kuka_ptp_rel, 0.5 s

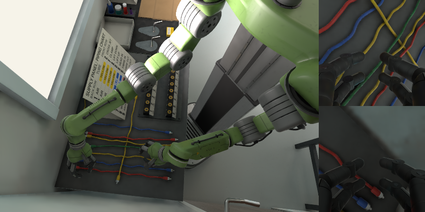R joints -2 27 41 19 51 -77 10, 720 -65 865, 36 46 -81, 91 1 41, 22, tips 18 -19 147, 18 19 146, -18 19 147, -18 -19 147. L joints -14 -44 67 79 45 -91 136, 446 27 855, 34 -40 -85, 1 -91 42, 21, tips 18 19 147, 18 -18 147, -18 -18 147, -18 19 147. Torso joints 717. Base. Camera 497 165 1776, -24 -31 -92, -83 55 3

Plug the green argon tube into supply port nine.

R: PTP_REL {A1 -1.51, A2 1.72, A3 0.46, A4 -1.40, A5 -5.02, A6 -10.55, A7 -7.85}
L: PTP_REL {A1 -2.13, A2 -2.25, A3 3.81, A4 0.85, A5 -0.10, A6 -13.62, A7 -9.17}
L: GRIP(21.8)
